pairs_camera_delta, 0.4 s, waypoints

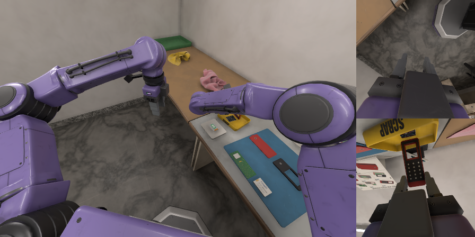R 275 -69 588, 91 -4 42, -33 -70 63, 47. L -79 -43 514, 0 67 74, -30 71 -64, 45. Base. Head 11 48. Camera 505, 0 -67 -75

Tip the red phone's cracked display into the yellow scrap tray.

R: position x=+19 y=-30 z=-24 rotation rx=-3.4 ry=-7.7 rz=+6.9 grip=-10 | L: position x=+0 y=+0 z=+0 | head pan=-0.2 tilt=-0.1
